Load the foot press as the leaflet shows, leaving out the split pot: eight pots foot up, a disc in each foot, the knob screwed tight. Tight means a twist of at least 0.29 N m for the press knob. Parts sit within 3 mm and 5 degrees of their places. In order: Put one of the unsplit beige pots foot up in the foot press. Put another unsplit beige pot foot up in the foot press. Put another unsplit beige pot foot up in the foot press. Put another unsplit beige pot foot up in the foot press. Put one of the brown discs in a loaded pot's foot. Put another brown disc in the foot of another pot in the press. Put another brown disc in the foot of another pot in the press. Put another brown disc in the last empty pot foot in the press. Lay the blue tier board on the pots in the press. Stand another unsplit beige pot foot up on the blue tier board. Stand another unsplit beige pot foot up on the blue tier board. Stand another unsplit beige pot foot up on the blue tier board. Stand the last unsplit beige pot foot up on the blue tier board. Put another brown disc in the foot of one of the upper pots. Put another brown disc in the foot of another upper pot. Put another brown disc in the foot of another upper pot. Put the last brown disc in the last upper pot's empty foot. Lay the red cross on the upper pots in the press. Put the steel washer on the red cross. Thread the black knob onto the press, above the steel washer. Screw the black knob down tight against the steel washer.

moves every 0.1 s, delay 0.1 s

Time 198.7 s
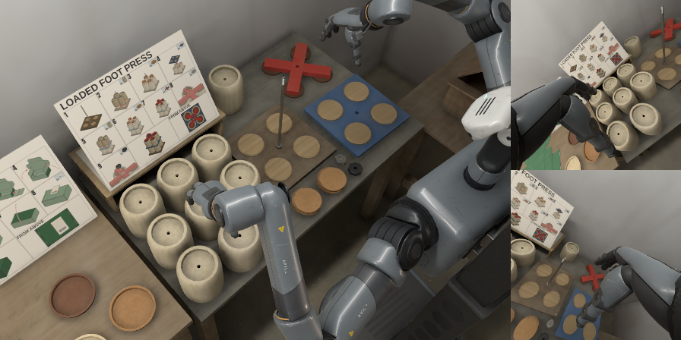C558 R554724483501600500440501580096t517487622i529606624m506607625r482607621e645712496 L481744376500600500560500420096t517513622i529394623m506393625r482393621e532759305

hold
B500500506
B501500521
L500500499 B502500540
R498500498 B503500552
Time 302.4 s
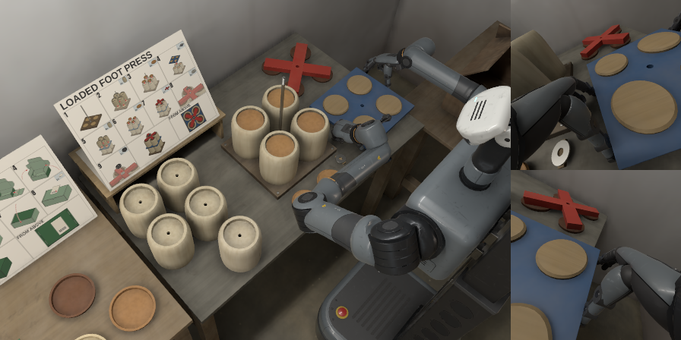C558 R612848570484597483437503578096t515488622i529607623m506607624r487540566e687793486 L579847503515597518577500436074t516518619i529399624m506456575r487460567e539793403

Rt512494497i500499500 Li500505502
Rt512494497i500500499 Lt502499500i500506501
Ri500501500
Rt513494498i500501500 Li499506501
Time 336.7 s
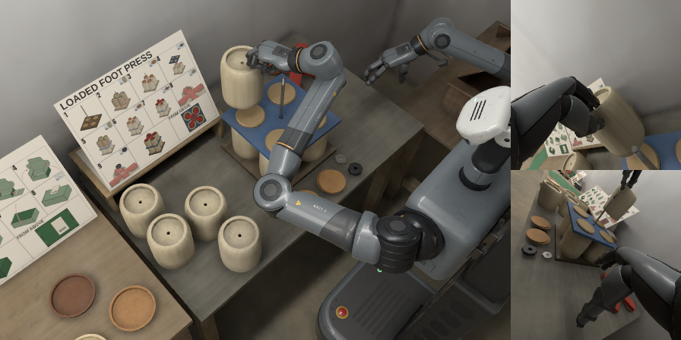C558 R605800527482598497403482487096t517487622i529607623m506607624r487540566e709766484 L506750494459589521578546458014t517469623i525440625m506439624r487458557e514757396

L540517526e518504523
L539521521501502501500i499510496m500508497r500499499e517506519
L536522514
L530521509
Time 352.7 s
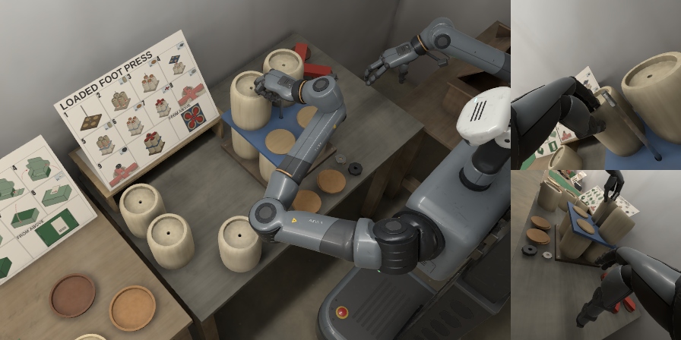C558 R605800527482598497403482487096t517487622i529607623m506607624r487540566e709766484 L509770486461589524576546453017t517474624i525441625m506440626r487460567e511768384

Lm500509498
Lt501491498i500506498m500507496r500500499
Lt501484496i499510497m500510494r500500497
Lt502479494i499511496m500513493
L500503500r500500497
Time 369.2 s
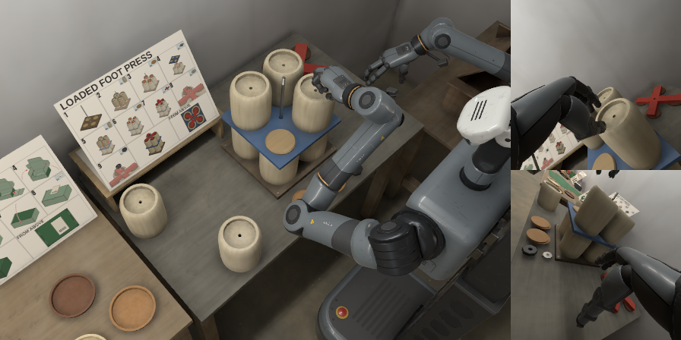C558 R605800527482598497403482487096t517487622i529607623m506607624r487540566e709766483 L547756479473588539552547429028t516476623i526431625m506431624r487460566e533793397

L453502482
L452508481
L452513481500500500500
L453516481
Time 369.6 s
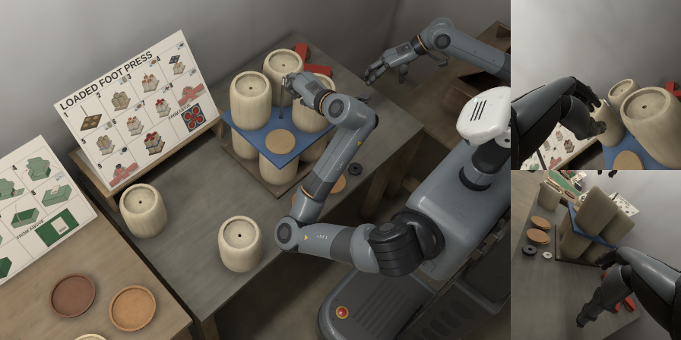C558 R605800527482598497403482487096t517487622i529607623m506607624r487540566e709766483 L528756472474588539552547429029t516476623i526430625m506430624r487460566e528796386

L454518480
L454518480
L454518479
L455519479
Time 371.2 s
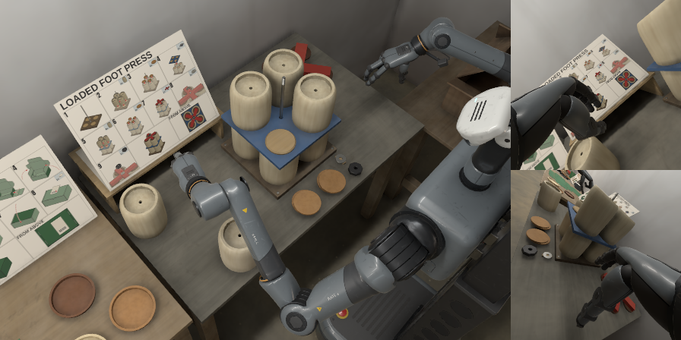C558 R605800527482598497403482487096t517487622i529607623m506607624r487540566e709766483 L453791430477589540545546423029t516476623i526430625m506430624r487460566e530802339

L459520473499502500500
L460520473499502500500
L464518476
L469515479
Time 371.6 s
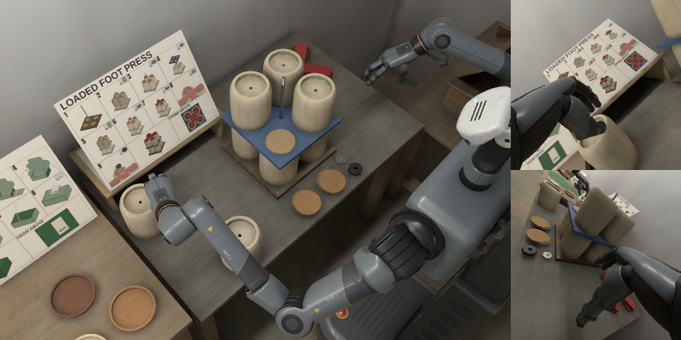C558 R605800527482598497403482487096t517487622i529607623m506607624r487540566e709766483 L435800418480589540542545421029t516476623i526430625m506430624r487460566e526797337

L478511485
L486507490
L493504495
L497501498
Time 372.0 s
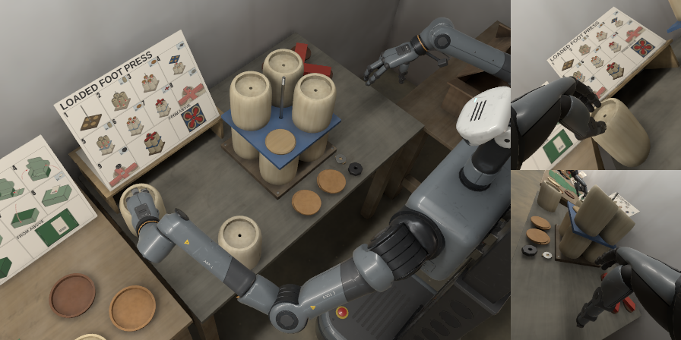C558 R605800527482598497403482487096t517487622i529607623m506607624r487540566e709766483 L425805411480589540542545421029t516476623i526430625m506430624r487460566e522794339

hold
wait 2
L500500500
L500504500
L500512499
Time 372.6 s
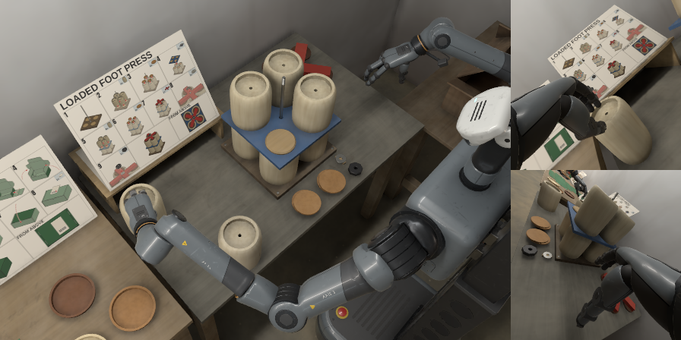C558 R605800527482598497403482487096t517487622i529607623m506607624r487540566e709766484 L424806411479589540542545421029t516476623i526430625m506430624r487460566e522794339

L501517499
L501518499
L500516499500499501500
L500513499
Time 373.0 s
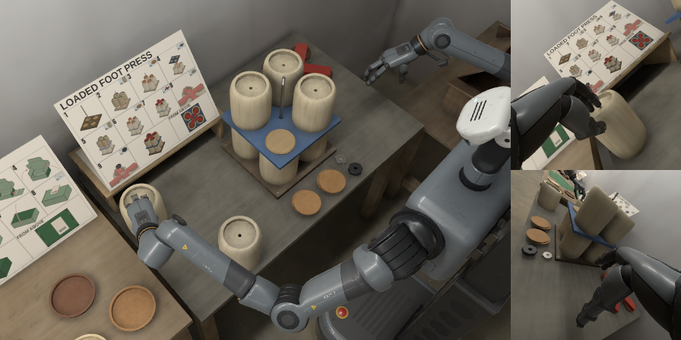C558 R605800527482598497403482487096t517487622i529607623m506607624r487540566e709766484 L425813411479589540542545421029t516476623i526430625m506430624r487460566e523795339

L500509500500500500500
hold
hold
hold
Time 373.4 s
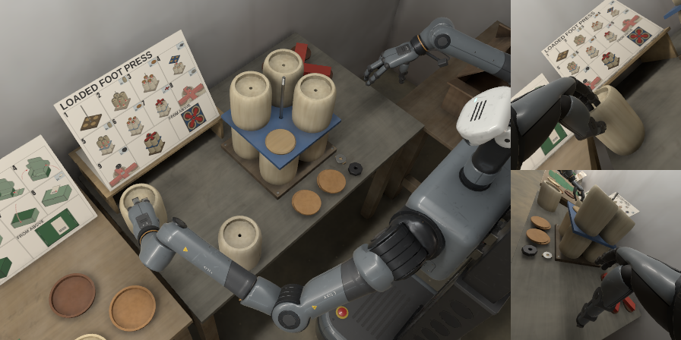C558 R605800527482598497403482487096t517487622i529607623m506607624r487540566e709766484 L424816411479589540542545421029t516476623i526430625m506430624r487460566e524797340

Lt500495500i500505500m500504500
hold
Lt500495500i500505500m500505500
Lt500496500i499505500m500505500
Li500505500m500505500
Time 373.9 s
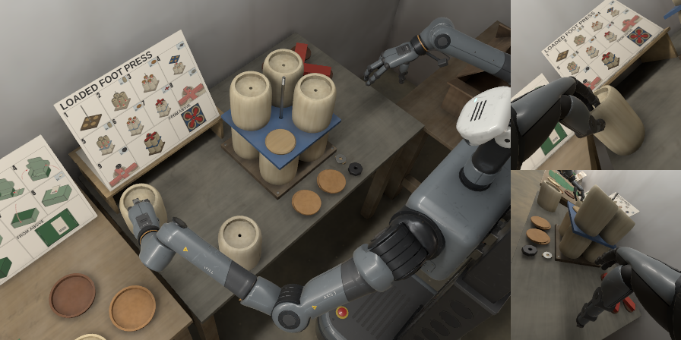C558 R605800527482598497403482487096t517487622i529607623m506607624r487540566e709766484 L424816411479589540542545421019t517471623i525436625m506435624r487460566e524797340

Lt500502500i499506500m500505500
Lt501498499i500502499m500501499
Lt501489497i500505498m500504498r500500498
Lt502481494i499507497m500506497r500500497
Lt501486496i500506498m500506498
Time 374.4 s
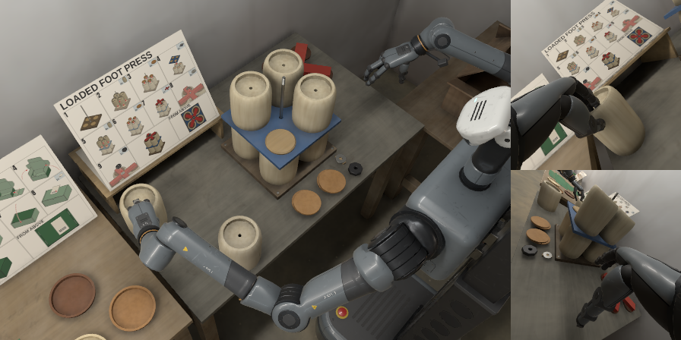C558 R605800527482598497403482487096t517487622i529607623m506607624r487540566e709766483 L424816411479589540542545421016t517470623i525439625m506438624r487460566e524797340

Lt501488497r500500497
Lr500500497
hold
Lr500500497
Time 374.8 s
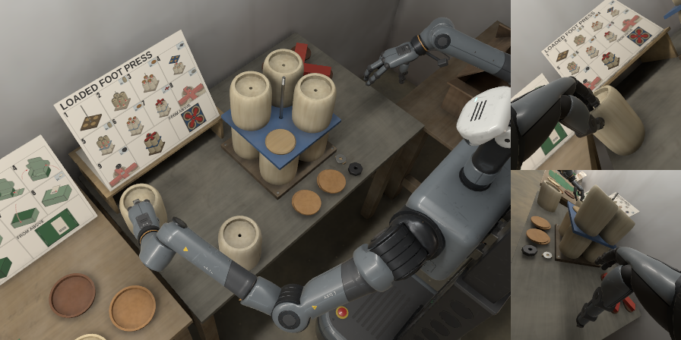C558 R605800527482598497403482487096t517487622i529607623m506607624r487540566e709766484 L424816410479589539542545421013t517468623i525439624m506438624r487460562e524797340

hold
L500499500
L500496500m500507497r500499498
L500490500
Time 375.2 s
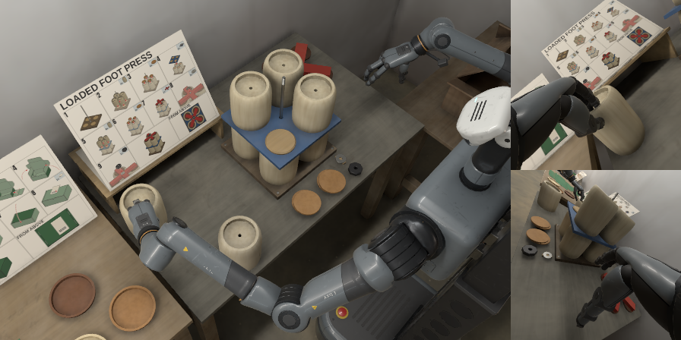C558 R605800527482598497403482487096t517487622i529607623m506607624r487540566e709766484 L424816410479589539542545421013t517468623i525439625m506438625r487460559e524797340

L500482500t501488497i499507498
L504476499t501486495i499508497m500508496r500499499
L511472499t502483495i499509497m500509496
L519467498t502483494r500499499
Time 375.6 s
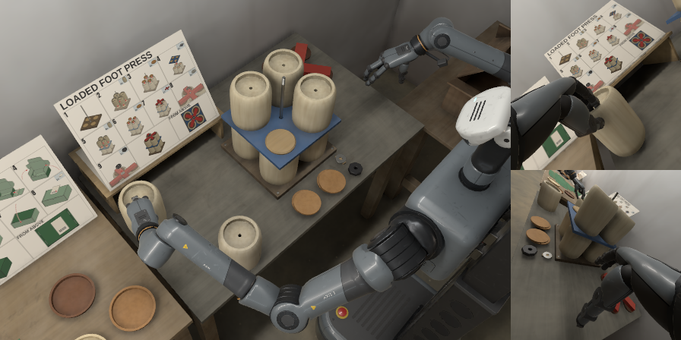C558 R605800527482598497403482487096t517487622i529607623m506607624r487540566e709766484 L425810411479590539542544421013t516468623i525439625m506438624r487458557e523795339

L526460498
L531457499501502500500
L533455500501506500500
L535456502501510500500
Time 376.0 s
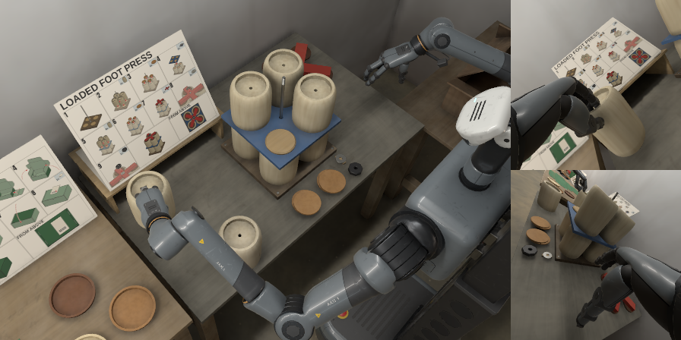C558 R605800527482598497403482487096t517487622i529607623m506607624r487540566e709766484 L435794410479589539542545421013t516468623i525439624m506438624r486458557e526795332

L536458503501513500500
L539461506501515500500
L542464509501516500500
L544469512501516500500
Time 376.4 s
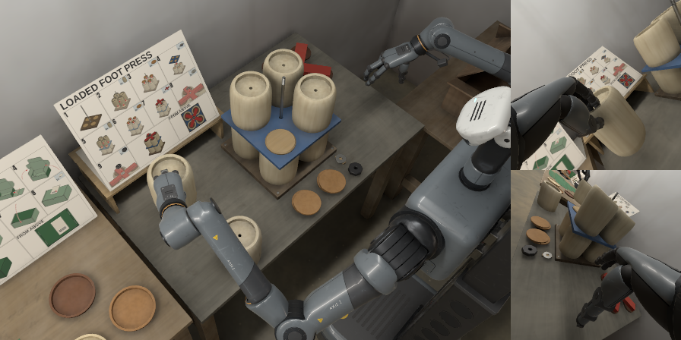C558 R605800527482598497403482487096t517487622i529607623m506607624r487540566e709766484 L451777412486589543527545415013t516468623i525439624m506438624r486458556e525791328

L546476516500516500500
L548482520500516500500
L548487523501516499500
L547490525501516499500
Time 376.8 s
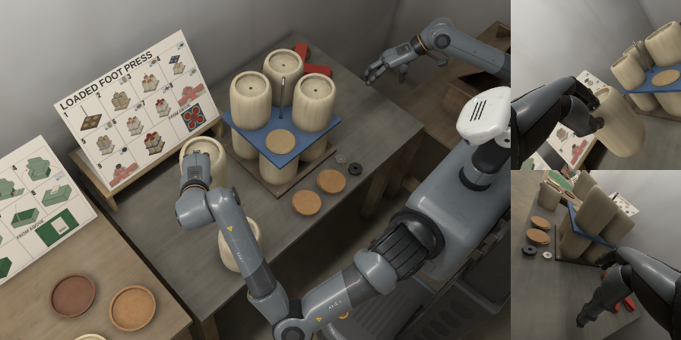C558 R605800527482598497403482487096t517487622i529607623m506607624r487540566e709766484 L470766419495589544507545411013t516468623i525439624m506438625r486458556e523790329

L547492528501516499500e495503516
L546494530501513500500
L545496532501508500500
L545498533
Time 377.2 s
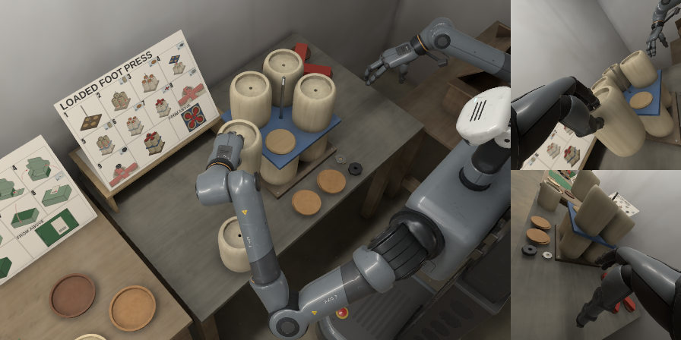C558 R605800527482598497403482487096t517487622i529607623m506607624r487540566e709766484 L491763431505589544488545411013t516468623i525440624m506438624r486458556e521790335

L544501534
L539502533t502484495i499509497m500510495
L534503531
L526503525
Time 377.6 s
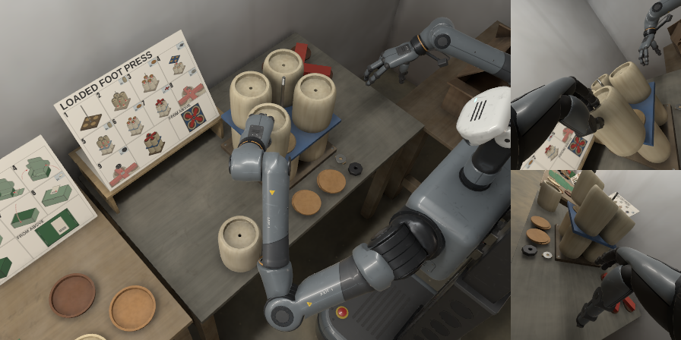C558 R605800527482598497403482487096t517487622i529607623m506607624r487540566e709766484 L509764446507590544486544412013t516468623i525440624m506438624r486458556e520791340

L517503518
L509502511
L504500505
hold
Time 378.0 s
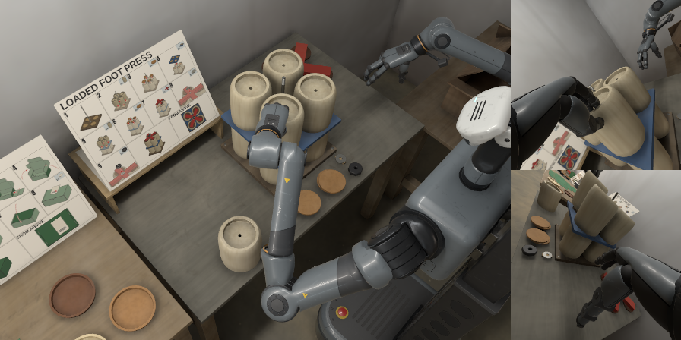C558 R605800527482598497403482487096t517487622i529607623m506607624r487540566e709766484 L517766454507589544486545412013t516468623i525440624m506438624r486458556e518791344

hold
hold
L500503500502500499500
L499507500502500498500
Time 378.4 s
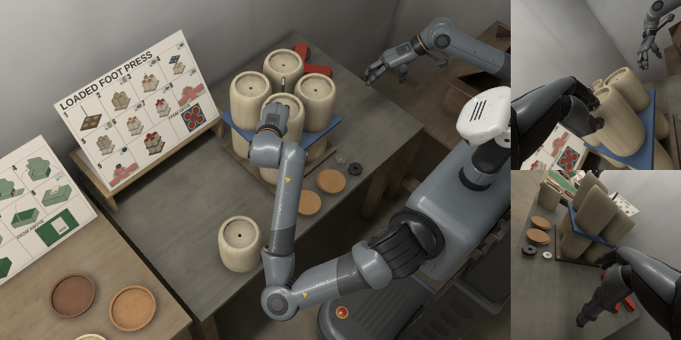C558 R605800527482598497403482487096t517487622i529607623m506607624r487540566e709766484 L517766455507589545486545412013t516468623i525440624m506438624r486458556e519791344

L499508499502500498500
L500507499
L500506499
L501505500
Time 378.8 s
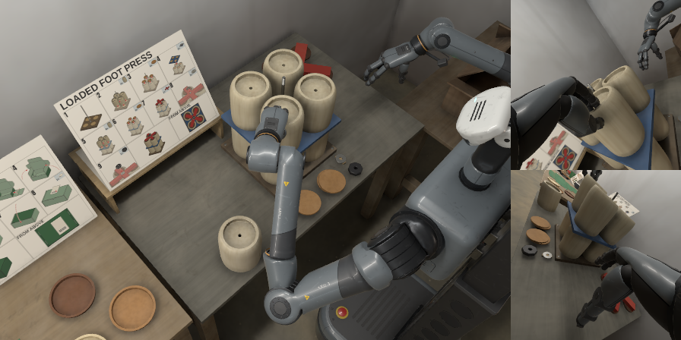C558 R605800527482598497403482487096t517487622i529607623m506607624r487540566e709766484 L517769455509588546487547413013t516468623i525440624m506438624r486458556e521794343

L501503500
L500501500t502488497i500507498m500507497
L500501500t501496499i500502499m500503499
Lt500501500i500499500m500499500
Lt500501500i500499500m500499500
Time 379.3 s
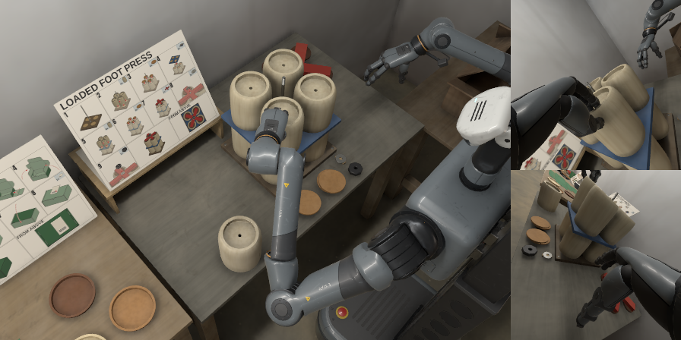C558 R605800527482598497403482487096t517487622i529607623m506607624r487540566e709766484 L517771455508588546487547413014t517468623i525439625m506437625r486458556e522794342

Lt500502500i500499500m500499500
Lt500502500i500499500m500499500
Lt500502500i500499500
Lm500499499
Lm500499499
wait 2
R498504494500498500500t500503501i500496501m500497500 L500493500
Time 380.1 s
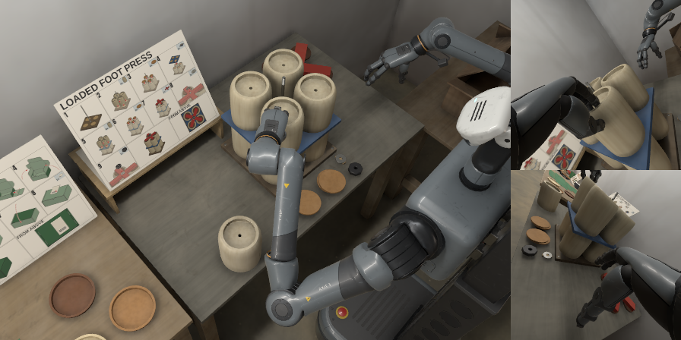C558 R605800527482598497403482487096t517487622i529607623m506607624r487540566e709766484 L517771455509588547487547413020t516472623i525436625m506435624r486458556e522795342

R496509487500495499500t500505502i499494502m500498501 L500484500499500500500
R493514478501492498500t500509503i499493502m500496501r500500499 L500478499499501500500i500498499r500501502e490490511
R490519472501490497500t500502501i500499501m500499500r500500501 L499475497498503501500i500498500m500500501r500501505e489488512
R487523466501487497500t500498500i500502500m500499500 L499476490497505502500r500501505
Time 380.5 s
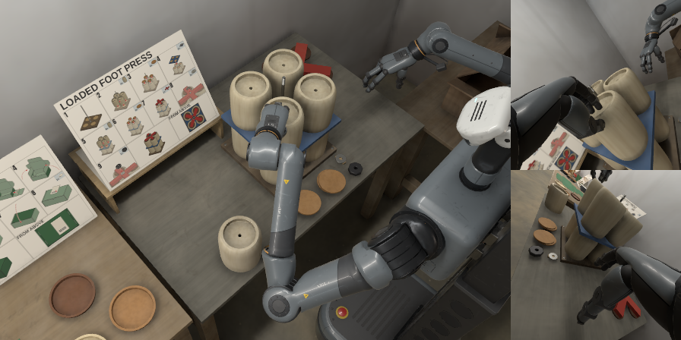C558 R603803521484599497403483480094t517492624i529601625m506604625r487540566e708767484 L517765455509588546486547413020t516472623i525436625m506434624r487458557e519792345

R485526462502485497500m500500499r500500501 L498478482495507503500t500501501r500501506
R484526459502484496500 L498484475494509503500r500501505
R482525459502484496500t500499500 L498492471494510503500r500501504
R480524460501484496500 L499504468493510503500
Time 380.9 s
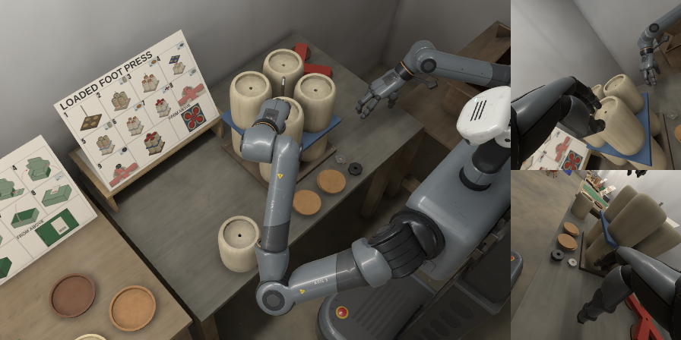C558 R597814505490599496409489460095t517491623i529601625m506603624r487540567e705767487 L517756448510592539476540412022t516472624i525434625m506434625r487459564e515785346

R478523460501484497500 L500516467492510504500r500500501
R475521461502485497500 L502527469492512505500
R473519461502486497500 L504536472491514505500
R470517462501490498500 L504544477490514505500
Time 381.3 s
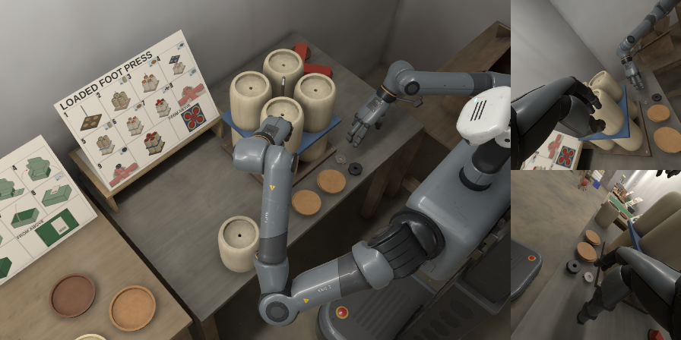C558 R588824487496600497421496439095t517491623i529601625m506603624r487540567e695773493 L517762433509596528460529413022t516473624i525434625m506434625r487460566e516786339

R469515463 L504548483490514505500
R469513463500499500500 L505549489490514505500
R469511463 L505548493490514505500
R472508467 L505543496491512505500
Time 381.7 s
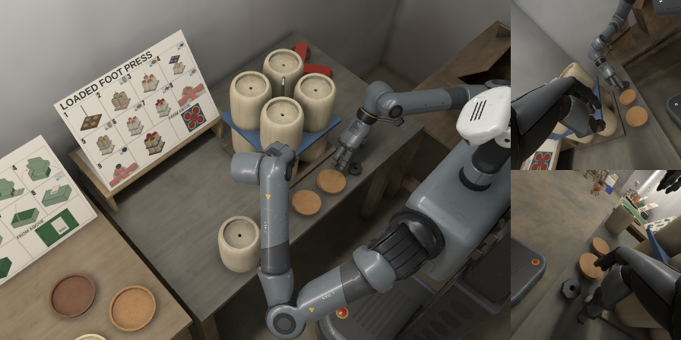C558 R575831471499600498427498431095t517491623i529601625m506603624r487540567e680785496 L519782425506599513440514421022t516473624i525434625m506434625r487460566e521789334

R476505472 L504536498493510504500
R482502480 L503526499495507503500
R489501487 L502517500497505502500
R495500493 L502509500
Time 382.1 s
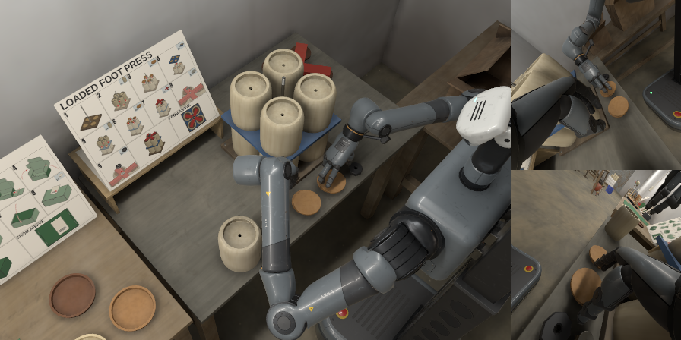C558 R564833458499600498427498431095t517491623i529601625m506603624r487540567e668793495 L520798424501600501429502430022t516473624i525434625m506434625r487460566e522790333

R498500497
hold
L500500500
hold
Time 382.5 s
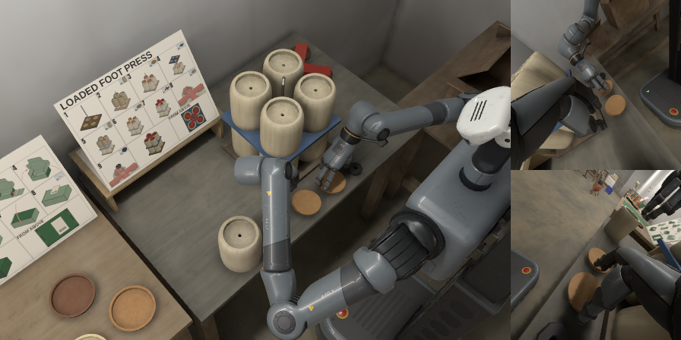C558 R563833456499600498427498431095t517491623i529601625m506603624r487540567e666794494 L521800424501600500427500432022t516473624i525434625m506434625r487460566e522790333

hold
R500506501
R500512501
R500515501
R500515501
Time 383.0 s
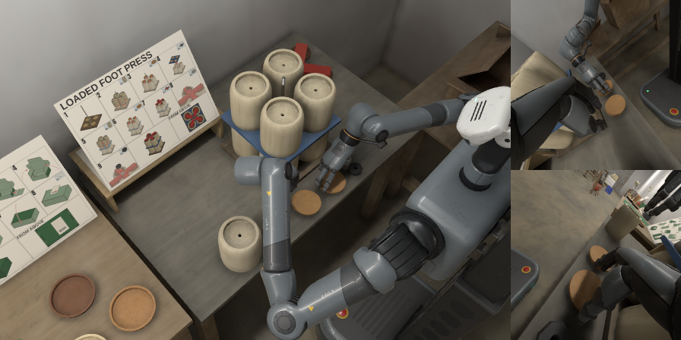C558 R563837457499600498427498431095t517491623i529601625m506603624r487540567e666794494 L521800424501600500427501432022t516473624i525434625m506434625r487460566e522790333

R500513501
R499510500
R500506499
hold
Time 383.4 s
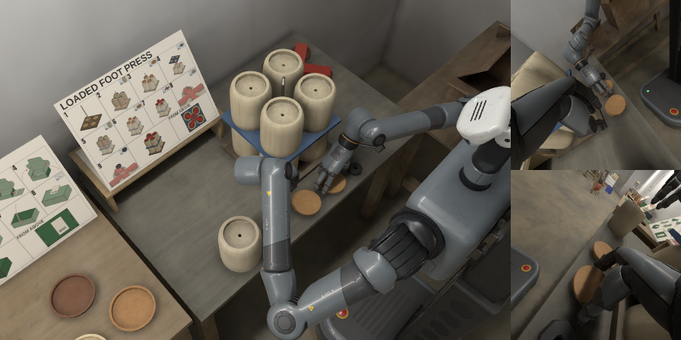C558 R562842457499600498427498431095t517491623i529601625m506603624r487540567e667796492 L521800424501600500427501432022t516473624i525434625m506434625r487460566e522790333

R500500500
Rt500503501i500499500m500496501
Rt500508500i499493499m500491500
Rt500511500i499491499m500488500
Rt500511500m500489500
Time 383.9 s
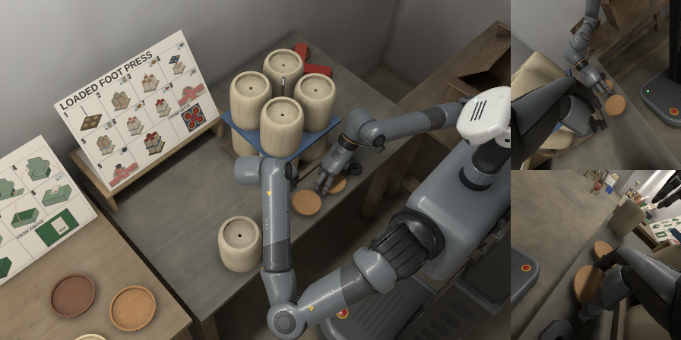C558 R562842457499600498427498431087t517494624i528598626m506599625r487540567e667796492 L521800424501600500427501432022t516473624i525434625m506434625r487460566e522790333

Rt500502501i500504500m500501500r500500499
Rt500508502i500501501m500499500r500500497
Rt501515502i500497502m500495500
Rm500492500r500500497
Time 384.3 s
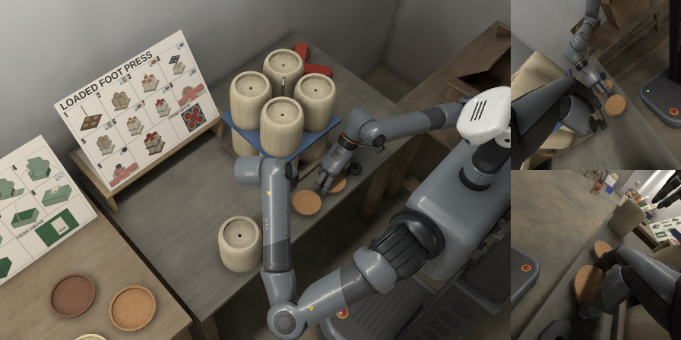C558 R562842457499600498427498431083t517498624i528597625m506596624r487540566e667796492 L521800424501600500427501432022t516473624i525434625m506434625r487460566e522790333

Rt500514501i500493501m500490500r500500497
Rr500500497
Rr500500497
Rt501514501r500500497
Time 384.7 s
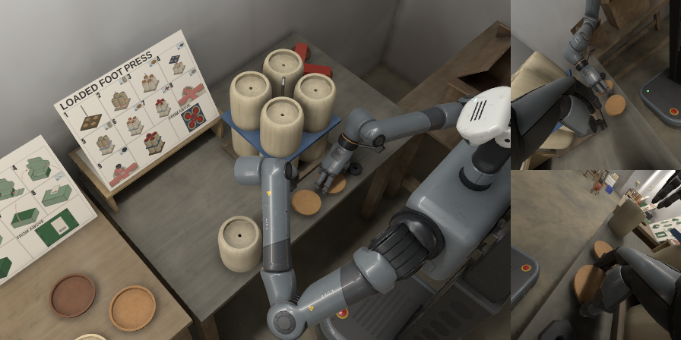C558 R562842457499600498427498431080t517499624i528596625m506596625r487540562e667796492 L521800424501600500427501432022t516473624i525434625m506434625r487460566e522790333

hold
R500499500r500501497
R500493500
R501485501
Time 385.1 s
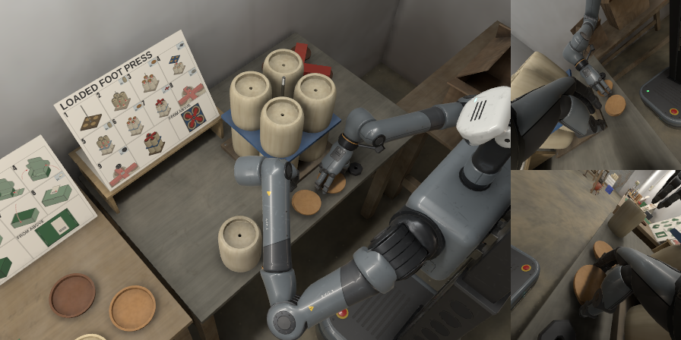C558 R562842457499600498427498431080t517499624i528596625m506596625r487541559e667796492 L521800424501600500427501432022t516473624i525434625m506434625r487460566e522790333

R504478505r500501499
R508472510
R511465515499500500500
R513458517
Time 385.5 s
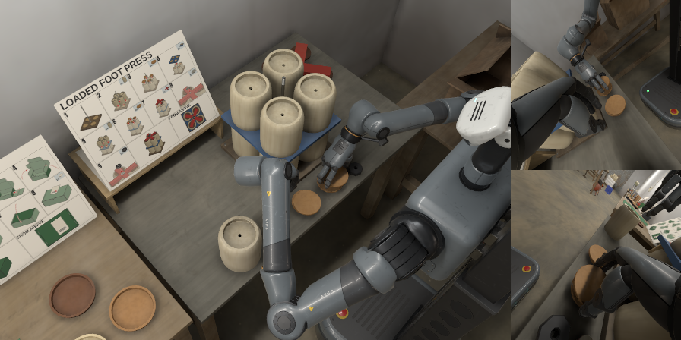C558 R564833459498600498427498431080t517499624i528596625m506596625r487542557e668792495 L521800424501600500427501432022t516473624i525434625m506434625r487460566e522790333

R514454519
R514453520
R513453520
R512453521e506481507
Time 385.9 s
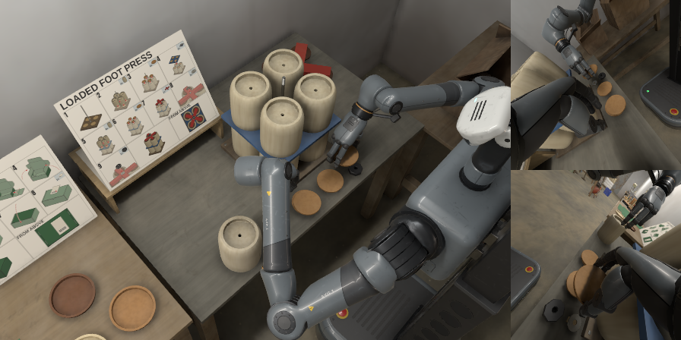C558 R570814467498600498427497432080t517499624i528596625m506596625r487542557e674782499 L521800424501600500427501432022t516473624i525434625m506434625r487460566e522791333

R512452522
R511452522
R510452522
R508452523
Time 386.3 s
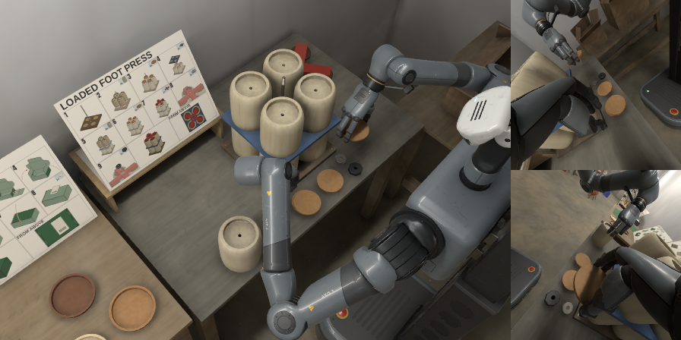C558 R575794477498600498427497431080t517499624i528596625m506596625r487542557e676774502 L521800424501600500427501432022t516473624i525434625m506434625r487460566e522790333

R506453525
R502454526
R496458526
R489464526
